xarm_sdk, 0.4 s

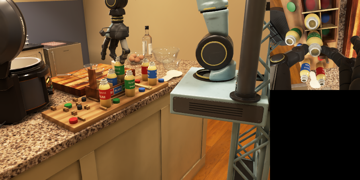R 523 -65 204, 4 -2 -100, 90 -43 4, 25, tips 0 -26 175, 30 94 176, 0 23 177, -30 107 171. Camera -44 982 470, 40 -85 -34, -91 -41 -5
arm.set_servo_cartesian([523.3, -65.3, 204.2, 177.5, -0.2, 64.6])
arm.set_gripper_position(141)
arm.move_thumb(0.0, -25.9, 175.0)
arm.move_index(30.3, 94.2, 175.9)
arm.move_middle(0.0, 22.6, 177.0)
arm.move_ring(-30.3, 107.3, 170.8)

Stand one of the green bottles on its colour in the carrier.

arm.set_servo_cartesian([523.9, -65.8, 158.2, 177.4, -0.2, 64.6])
arm.set_gripper_position(55)
arm.move_thumb(0.0, -9.4, 169.5)
arm.move_index(30.3, 94.3, 175.9)
arm.move_middle(0.0, -1.9, 167.0)
arm.move_ring(-30.3, 107.5, 170.9)
